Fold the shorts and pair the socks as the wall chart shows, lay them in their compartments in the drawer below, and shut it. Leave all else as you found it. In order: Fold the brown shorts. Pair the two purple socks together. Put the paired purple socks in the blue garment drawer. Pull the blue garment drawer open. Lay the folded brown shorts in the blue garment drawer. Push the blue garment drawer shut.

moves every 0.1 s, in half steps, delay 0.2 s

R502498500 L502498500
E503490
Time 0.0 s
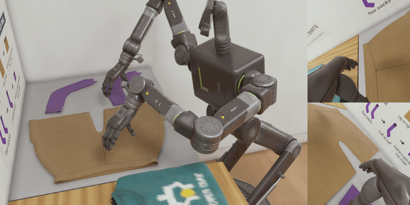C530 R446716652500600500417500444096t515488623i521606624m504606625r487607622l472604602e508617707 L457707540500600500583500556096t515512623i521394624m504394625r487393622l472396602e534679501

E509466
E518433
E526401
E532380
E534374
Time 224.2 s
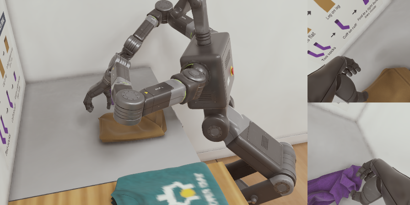C530 R443715688500600500421500561039t515520624i521574625m504574625r488575622l473577609e504647738 L432704597500600500600500497056t515489624i521417625m504417625r487417622l472415609e471660518

R516500492500532500500
R516504492500534500500t500497500i500502500m500503500r500502500l500502500
R517506494500534500500i500502500r500502500l500502500
R517508494500534500500t500497500i500502500m500502500r500502500l500502500
R517510494500532500500i500502500m500502500r500502500l500502500
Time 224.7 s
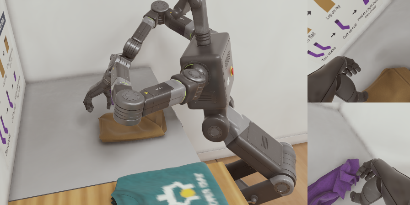C530 R447716686500600500443500582047t515516624i521577625m504578625r488578622l472580609e499647732 L432704597500600500600500497056t515489624i521417625m504417625r487417622l472415609e471660518

R517512494500532500500i500502500r500502500l500502500e481506476
R516512495500532500500e483502475
R510508497500520500500t501499500e489504486
hold
hold
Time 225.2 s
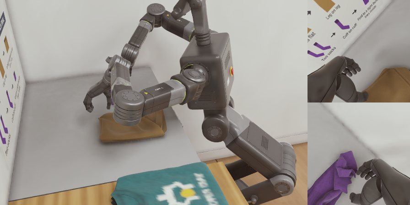C530 R451719684500600500467500594051t515514624i521580625m504580625r488580622l472583609e494648726 L432704597500600500600500497056t515489624i521417625m504417625r487417622l472415609e471659518

R502498503500500500500
hold
R503498501
R500498500502500499500t500496500i500504500m500504500r500504500l500504500
R497498502503498501500
R493498504505498501500t500495500i500505500m500505500r500505500l500504500
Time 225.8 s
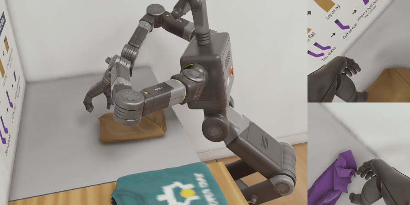C530 R451720684500600500467500595052t515514624i521580625m504580625r488581622l472583609e494648726 L432704597500600500600500497056t515489624i521417625m504417625r487417622l472415609e471660518

R493498504507496503500t500496500i500504500m500504500r500504500l500503500
R493498504507496503500t500496500i500504500m500504500r500504500l500504500
R496500505507498503500t500495500i500505500m500505500r500505500l500504499
R496500505507498503500
R497500502507498503500t500494500i500506500m500506500r500506500l500505498
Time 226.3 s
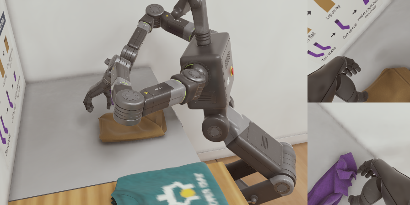C530 R449720685499600505465494594065t515507624i521587626m504587625r488588622l472590609e493648724 L432704597500600500600500497056t515489624i521417625m504417625r487417622l472415609e471660518

R497498502507498503500i500504500m500504500r500504500
R497500502507498503500t500494500i500506500m500506500r500506500l500505498
R498504504504498502500i500503500r500503500
R499510503503498501500t500496500i500503500m500504500r500504500l500505498
R499516503503498501500t500497500i500503500m500503500r500503500
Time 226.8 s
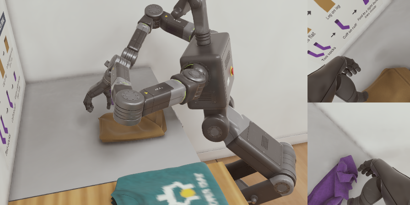C530 R447720686496599511464488592081t515499624i521595626m504595625r487596622l472595607e492648722 L432704597500600500600500497056t515489624i521417625m504417625r487417622l472415609e471660518

R498522501504498502500l500502499
R498528501t500497500i500502500m500502500r500502500l500502499
R500532500501498502500t500498500i500501500
R501524502501498502500
R503510501
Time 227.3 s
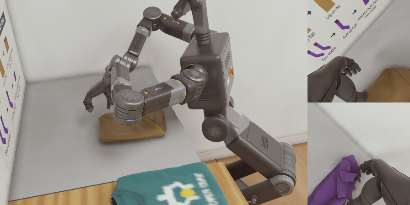C530 R446726686495599514462485591090t515494624i521599626m504599625r487599622l472599605e490652721 L432704597500600500600500497056t515489624i521417625m504417625r487417622l472415609e471660518

hold
hold
hold
Rt500502501r500496500l500497502
R501500502t500510502i500496501m500498500r500495500l500496502
Rt500502500i500498500r500499500l500499501
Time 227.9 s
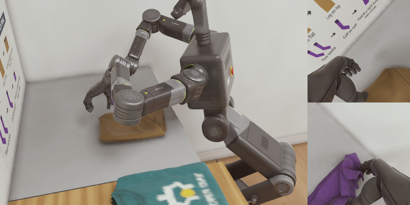C530 R446729686494599514462485591091t515494624i521600626m504599625r487600622l472600605e490653721 L432704597500600500600500497056t515489624i521417625m504417625r487417622l472415609e471660518

Rt500504499i500496500m500495500r500496500l500498501
R503498501t500499499m500495500l500497501
Rt500502500i500495500m500495500l500495502
Rt500504500m500495500r500496500l500497501
Rt500506500i500495500m500495500r500496500l500495502
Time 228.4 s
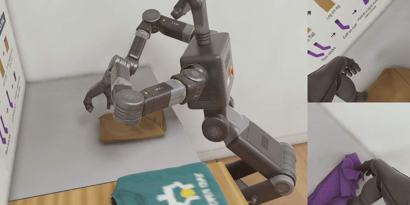C530 R446729686494599514462485591080t515499625i521595626m504594625r487593622l472594607e489653721 L432704597500600500600500497056t515489624i521417625m504417625r487417622l472415609e471660518

R503500501t500508500m500495500r500496500
R503500501497500499500t500504500i500495500m500495500r500496500l500494501
Ri500497500m500495500r500496500
R501498502t500502500i500495500m500495500r500496500
Rm500495500r500496500l500497499
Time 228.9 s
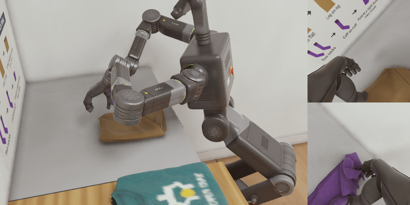C530 R446729686495599513462486591066t515507625i521588626m504586625r488588622l472586610e490654721 L432704597500600500600500497056t515489624i521417625m504417625r487417622l472415609e471660518

Rt500505500i500495500m500495500r500495500l500496500
R503500501t500509500m500495500r500495500l500496500
Rt500510500i500494500m500495500r500495500l500495500
Rt500503500m500495500r500495500
R501498502t500504500i500495500m500495500r500495500l500496500
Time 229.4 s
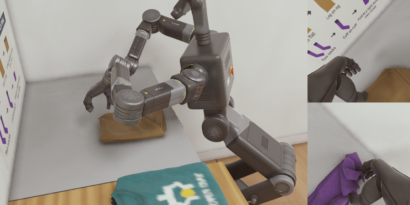C530 R446730686495599513462486591052t515514625i521582626m504579625r488580622l472581609e490654721 L432704597500600500600500497056t515489624i521417625m504417625r487417622l472415609e471660518

Rt500504500i500494500m500495500r500495500l500496500
Ri500494500m500495500r500494500l500495500
R503500501t500505500i500494500m500495500r500494500l500495500
R503500501497500499500t500506500i500493500m500495500r500494500l500495500
Rt500506500i500494500m500496500r500495500l500496500
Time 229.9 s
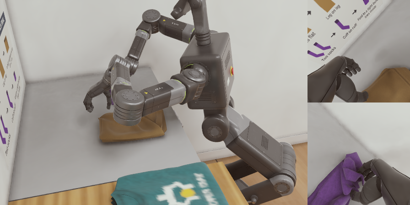C530 R446730686495599513462486591037t515520625i521573626m504571625r488572622l472573609e490654721 L432704597500600500600500497056t515489624i521417625m504417625r487417622l472415609e471660518

Rt500506500i500493500m500495500r500494500l500495500
Rt500505499i500497499m500498500r500495500l500495500
R501498502t501513497i500492498m500496499r500493500l500493500
R501500502t500503500i500496500m500497500r500497500l500498500
Rt500503500i500496500m500495500r500495500l500495500
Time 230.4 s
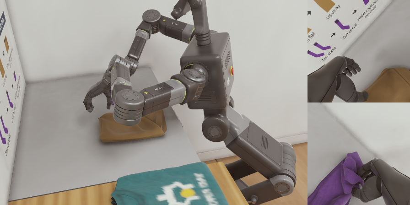C530 R446730686495599512462487591021t515529625i521564625m504565625r488564622l472566609e490654721 L432704597500600500600500497056t515489624i521417625m504417625r487417622l472415609e471660518

Rt499501501i500497501m500496500
Rt500504500i500495500m500495500r500495500l501494500
Rt500504500i500495500m500495500r500494499l501494500
Rt500505500i500494500m500495500r500494499l500494500
Rt500505500i500494500m500495500r500494500l500495500
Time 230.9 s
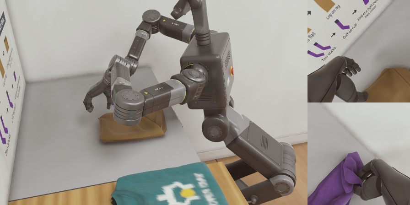C530 R446730686495599512462487591008t515535624i521557626m504558625r488557622l472559609e490654721 L432704597500600500600500497056t515489624i521417625m504417625r487417622l472415609e471660518

Rt500506500i500493499m500495500r500495500l500495500
Rt500507500i500492498m500494500r500495500l500495500
Rt500504499m500493499
Rt501514496i499492498m500495498
Rt503533487i498483493m501491495
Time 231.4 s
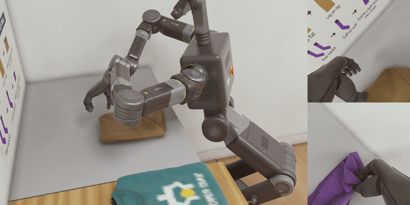C530 R446730686495599512462487591002t515536626i522553626m504553627r487548622l472550610e490654721 L432704597500600500600500497056t515489624i521417625m504417625r487417622l472415609e471660518

Rt506548474i497475487m502487492
Rt507551469i497471485m502485491
R503500501
Ri497470484m504484491e500492496
Rt507550469
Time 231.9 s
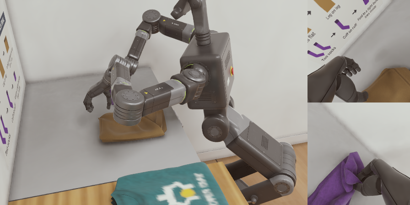C530 R446730686495599512462487591000t515538626i521553626m502553627r487548622l472549609e490654721 L432704597500600500600500497056t515489624i521417625m504417625r487417622l472415609e471660518

hold
hold
R501498502
hold
hold
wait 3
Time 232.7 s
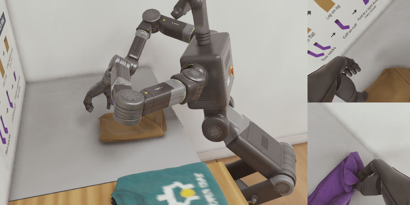C530 R446730686495599512462487591000t516538626i522552626m505554627r487547622l472549609e490653721 L432704597500600500600500497056t515489624i521417625m504417625r487417622l472415609e471659518

hold
R502486503497498499500
R501474506497496499500
R501466509497494499500
R500464512497492499500
R499460517497490499500
R498460520497488499500
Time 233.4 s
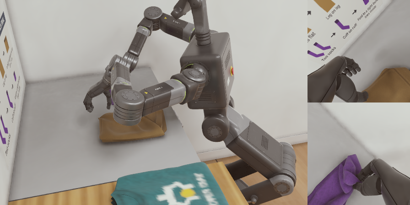C530 R445724687495599509458489590000t515538626i522552626m505554627r487547622l472549609e493650724 L432704597500600500600500497056t515489624i521417625m504417625r487417622l472415609e471659518

R498464524496488498500
R497466530496488498500
R497468534499488498500
R499472533499488498500
R500478531497490499500
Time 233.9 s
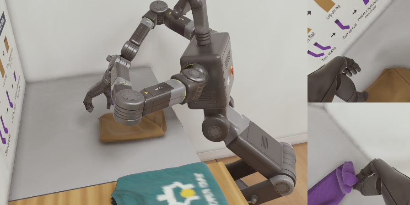C530 R444716693496600507449492586000t515538626i522552626m505554627r487547622l472549609e499646731 L432704597500600500600500497056t515489624i521417625m504417625r487417622l472415609e471659518

R499484529498492501500e525490522
R500490519
R501494506500498500500
hold
hold
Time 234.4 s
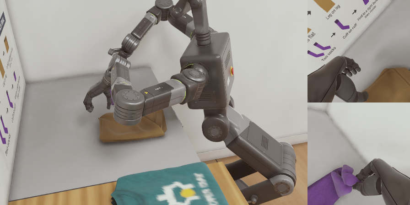C530 R444712699496600505443494582000t515538626i522552626m505554627r487547622l472549609e505643737 L432704597500600500600500497056t515489624i521417625m504417625r487417622l472415609e471660518

hold
hold
hold
hold
hold
hold
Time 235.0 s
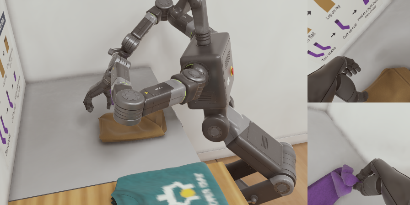C530 R444712699496600505443494582000t515538626i522552626m505554627r487547622l472549609e505643737 L432704597500600500600500497056t515489624i521417625m504417625r487417622l472415609e471660518

hold
hold
hold
hold
hold
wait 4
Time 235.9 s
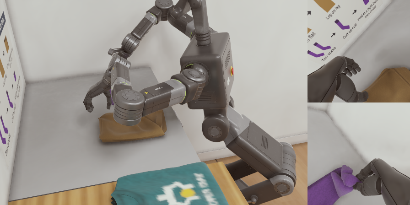C530 R444712699496600505443494582000t515539626i522552626m505554627r487547622l472549609e505643737 L432704597500600500600500497056t515489624i521417625m504417625r487417622l472415609e471660518

hold
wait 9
R502496503
R504486514501500502500
R506476529502500503500
R509470539504500502500
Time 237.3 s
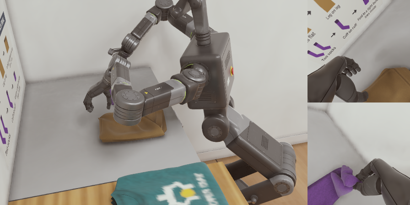C530 R444711700496600506443493582000t515539625i522552626m505554627r487547622l472549609e506643738 L432704597500600500600500497056t515489624i521417625m504417625r487417622l472415609e471660518

R512470544505498504500
R516474549505498504500
R518480552505500504500
R521490555506500506500e545498531
R527502556508500505500e544502530
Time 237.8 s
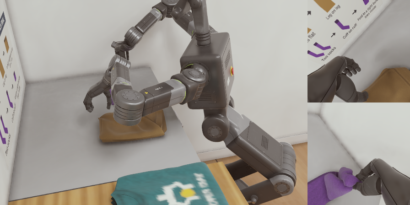C530 R447704712493599510442488581000t515539625i522552626m505554627r487547622l472549609e516641746 L432704597500600500600500497056t515489624i521417625m504417625r487417622l472415609e471660518

R531512556508502505500e542512531
R533522555508502505500e539520530
R533528548508502505500
R533530539505504504500
R530534531504504502500
